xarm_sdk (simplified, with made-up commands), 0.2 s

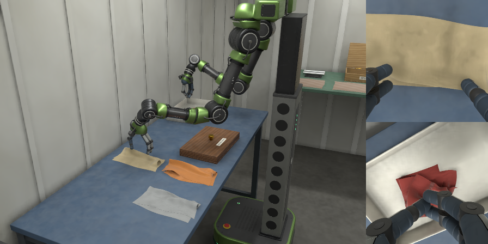R 549 -155 993, 0 -1 -100, -36 -93 1, 0, tips 0 -4 144, 12 4 146, -12 4 146. L 507 528 918, -2 0 -100, 100 -7 -2, 89, tips 0 54 146, 12 -52 147, -12 -52 147. Base. Camera -343 1837 1690, 39 -84 -38, -91 -42 -1
right.set_servo_cartesian([549.2, -154.8, 993.3, 179.2, 0.0, -21.1])
right.set_gripper_position(0)
right.move_thumb(0.0, -4.2, 144.3)
right.move_index(11.5, 3.7, 146.0)
right.move_middle(-11.5, 3.8, 146.1)
left.set_servo_cartesian([507.4, 528.4, 918.4, -178.9, 0.1, 86.2])
left.set_gripper_position(601)
left.move_thumb(0.0, 53.8, 145.7)
left.move_index(11.5, -52.5, 146.7)
left.move_middle(-11.5, -52.4, 146.8)
base.move(0.0, 0.0, 0.0)

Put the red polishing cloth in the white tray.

right.set_servo_cartesian([549.1, -154.7, 993.3, 179.2, 0.0, -21.1])
right.set_gripper_position(3)
right.move_thumb(0.0, -2.6, 143.6)
right.move_index(11.5, 1.8, 145.4)
right.move_middle(-11.5, 2.1, 145.3)
left.set_servo_cartesian([507.7, 522.0, 902.0, -179.0, 0.0, 86.2])
left.set_gripper_position(602)
left.move_thumb(0.0, 53.6, 145.7)
left.move_index(11.5, -52.8, 146.7)
base.move(0.0, 0.1, 0.0)
